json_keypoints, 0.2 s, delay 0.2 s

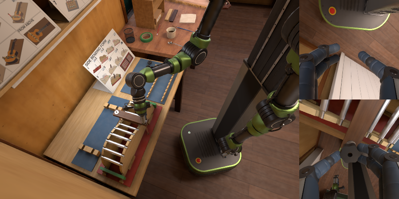R 521 39 1043, 0 -1 -100, -3 -100 1, 27, tips 0 -22 145, 12 23 146, -12 21 146. L 35 221 661, 0 0 -100, -100 0 0, 34, tips 0 26 146, 12 -25 147, -12 -25 147. Base. Camera 483 480 1846, -1 -56 -83, -98 17 -10
{"right": {"points": [520.2, 39.2, 1163.5, 521.4, 62.0, 1043.4, 519.8, 15.0, 1043.6], "thumb": [0.0, -22.3, 144.6], "index": [11.5, 23.0, 146.2], "middle": [-11.5, 20.6, 146.3]}, "left": {"points": [34.9, 220.3, 780.5, 7.8, 220.5, 660.6, 61.4, 220.5, 660.4], "thumb": [0.0, 25.7, 145.6], "index": [11.5, -25.0, 146.6], "middle": [-11.5, -25.0, 146.6]}, "base": [0.0, 0.0, 0.000]}

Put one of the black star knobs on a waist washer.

{"right": {"points": [515.6, 40.2, 1145.3, 519.6, 53.6, 1025.0, 518.5, 21.6, 1025.7], "thumb": [0.0, -7.2, 139.6], "index": [11.5, 8.8, 141.8], "middle": [-11.5, 8.6, 142.3]}, "left": {"points": [34.9, 220.3, 780.5, 7.5, 220.6, 660.5, 61.7, 220.6, 660.4], "thumb": [0.0, 26.2, 145.8], "index": [11.5, -25.3, 146.7], "middle": [-11.5, -25.3, 146.7]}, "base": [-0.1, 0.0, 0.001]}
